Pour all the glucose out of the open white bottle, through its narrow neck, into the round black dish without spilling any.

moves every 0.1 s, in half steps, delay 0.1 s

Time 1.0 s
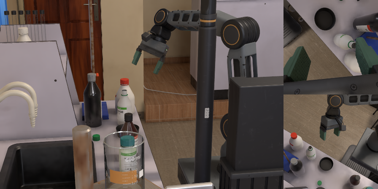C518 R502621680455585474415467540079e579575628

R507554534462542532500
R505554535462542532500
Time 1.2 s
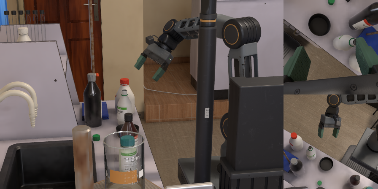C518 R503628684440574471428464559079e580575628

R505554535460542533500
R503556536459540531500
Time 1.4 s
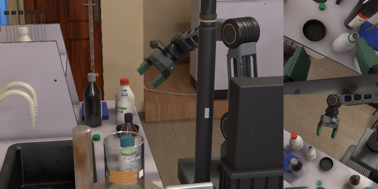C518 R504634687426561472443466575079e580575630

R502558539459540531500
R500558539458540532500
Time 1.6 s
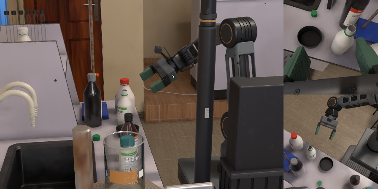C518 R504642692413544477464476590079e578576637

R500554535460534529500
R501546530466528526500
